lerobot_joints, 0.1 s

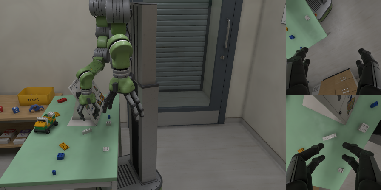R joints -59 -22 42 70 144 109 21, 251 85 840, 0 -1 -100, -100 -5 0, 48, tips 18 -32 146, 18 32 146, -18 32 146, -18 -32 146. L joints 75 -28 84 61 73 -162 -51, 179 556 1081, 0 0 -100, -65 76 0, 126, tips 18 74 147, 18 -74 147, -18 -74 147, -18 74 147. Torso joints 847. Base. Camera 405 1348 1507, -34 -85 -40, -93 37 0
{"right_j1.pos": -59.2, "right_j2.pos": -22.1, "right_j3.pos": 41.6, "right_j4.pos": 69.8, "right_j5.pos": 144.3, "right_j6.pos": 109.2, "right_j7.pos": 21.3, "right_grip.pos": 38, "right_thumb_x.pos": 18.4, "right_thumb_y.pos": -32.1, "right_thumb_z.pos": 146.3, "right_index_x.pos": 18.4, "right_index_y.pos": 31.9, "right_index_z.pos": 146.4, "right_middle_x.pos": -18.4, "right_middle_y.pos": 31.7, "right_middle_z.pos": 146.3, "right_ring_x.pos": -18.4, "right_ring_y.pos": -31.7, "right_ring_z.pos": 146.3, "left_j1.pos": 74.5, "left_j2.pos": -27.7, "left_j3.pos": 84.3, "left_j4.pos": 61.4, "left_j5.pos": 72.7, "left_j6.pos": -162.4, "left_j7.pos": -51.0, "left_grip.pos": 100, "left_thumb_x.pos": 18.4, "left_thumb_y.pos": 74.0, "left_thumb_z.pos": 146.6, "left_index_x.pos": 18.4, "left_index_y.pos": -74.1, "left_index_z.pos": 146.5, "left_middle_x.pos": -18.4, "left_middle_y.pos": -74.1, "left_middle_z.pos": 146.5, "left_ring_x.pos": -18.4, "left_ring_y.pos": 74.1, "left_ring_z.pos": 146.5, "t1.pos": 847.5, "forward.pos": 0.0, "left.pos": 0.0, "turn_left.pos": 0.0}

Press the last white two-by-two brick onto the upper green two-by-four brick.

{"right_j1.pos": -66.8, "right_j2.pos": -27.8, "right_j3.pos": 37.7, "right_j4.pos": 76.1, "right_j5.pos": 147.1, "right_j6.pos": 104.6, "right_j7.pos": 42.6, "right_grip.pos": 39, "right_thumb_x.pos": 18.4, "right_thumb_y.pos": -32.0, "right_thumb_z.pos": 145.9, "right_index_x.pos": 18.4, "right_index_y.pos": 32.5, "right_index_z.pos": 146.4, "right_middle_x.pos": -18.4, "right_middle_y.pos": 32.0, "right_middle_z.pos": 146.3, "right_ring_x.pos": -18.4, "right_ring_y.pos": -32.0, "right_ring_z.pos": 146.3, "left_j1.pos": 74.5, "left_j2.pos": -27.7, "left_j3.pos": 84.3, "left_j4.pos": 61.4, "left_j5.pos": 72.7, "left_j6.pos": -162.4, "left_j7.pos": -51.0, "left_grip.pos": 100, "left_thumb_x.pos": 18.4, "left_thumb_y.pos": 74.0, "left_thumb_z.pos": 146.6, "left_index_x.pos": 18.4, "left_index_y.pos": -74.1, "left_index_z.pos": 146.5, "left_middle_x.pos": -18.4, "left_middle_y.pos": -74.1, "left_middle_z.pos": 146.5, "left_ring_x.pos": -18.4, "left_ring_y.pos": 74.1, "left_ring_z.pos": 146.5, "t1.pos": 847.5, "forward.pos": 0.0, "left.pos": -0.1, "turn_left.pos": 0.0}
